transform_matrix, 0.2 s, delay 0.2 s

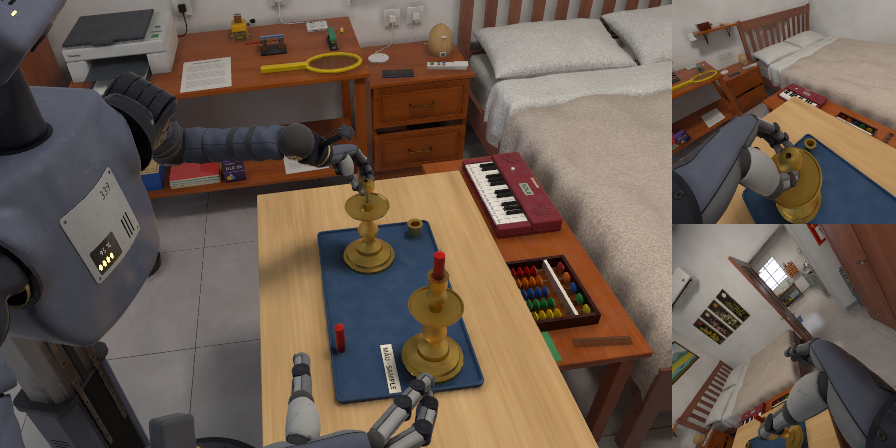R 521 -209 556, 6 98 -19, 100 -6 -2, 96, tips 15 -12 123, 21 106 124, 4 106 125, -13 107 122, -28 104 102. L 383 519 234, 47 -4 -88, -10 -99 -1, 29, tips 15 -24 124, 25 -68 125, 7 -67 125, -11 -43 56, -22 -42 51. Camera 592 -514 1005, -20 74 -64, 98 21 -6
right matrix: 0.027 0.998 0.058 0.521 0.185 -0.062 0.981 -0.209 0.982 -0.016 -0.186 0.556; gripper: 0.096; thumb: 0.015 -0.012 0.123; index: 0.021 0.106 0.124; middle: 0.004 0.106 0.125; ring: -0.013 0.107 0.122; little: -0.028 0.104 0.102
left matrix: 0.877 -0.104 0.469 0.383 -0.098 -0.994 -0.036 0.519 0.471 -0.015 -0.882 0.234; gripper: 0.029; thumb: 0.015 -0.024 0.124; index: 0.025 -0.068 0.125; middle: 0.007 -0.067 0.125; ring: -0.011 -0.043 0.056; little: -0.022 -0.042 0.051

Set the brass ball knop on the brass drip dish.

right matrix: 0.028 0.998 0.060 0.520 0.184 -0.064 0.981 -0.210 0.982 -0.016 -0.186 0.556
left matrix: 0.877 -0.104 0.470 0.383 -0.099 -0.994 -0.036 0.517 0.471 -0.015 -0.882 0.207; gripper: 0.015; thumb: 0.019 -0.054 0.113; index: 0.022 -0.052 0.120; middle: 0.006 -0.053 0.119; ring: -0.010 -0.043 0.056; little: -0.021 -0.041 0.052
